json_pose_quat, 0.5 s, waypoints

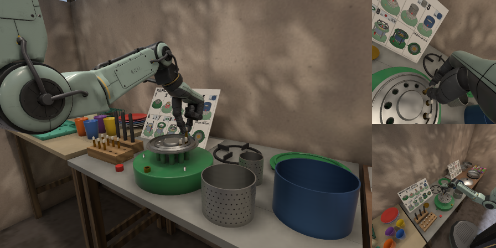R 536 122 164, -1 0 -100, 100 -2 -1, 0, tips 20 42 149, 22 65 150, 8 54 76, -14 52 68. Base. Camera 51 -386 357, 67 70 -25, 72 -69 -3
{"arm": {"position": [0.536, 0.122, 0.164], "rotation": [0.002, -0.715, -0.699, 0.002], "gripper": 0.000, "thumb": [0.020, 0.042, 0.149], "index": [0.022, 0.065, 0.150], "middle": [0.008, 0.054, 0.076], "ring": [-0.014, 0.052, 0.068]}, "base": [0.000, 0.000, 0.000]}

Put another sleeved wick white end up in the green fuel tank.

{"arm": {"position": [0.532, 0.121, 0.141], "rotation": [0.000, -0.716, -0.699, 0.001], "thumb": [0.022, 0.052, 0.145], "index": [0.024, 0.054, 0.147], "middle": [0.008, 0.053, 0.076]}}
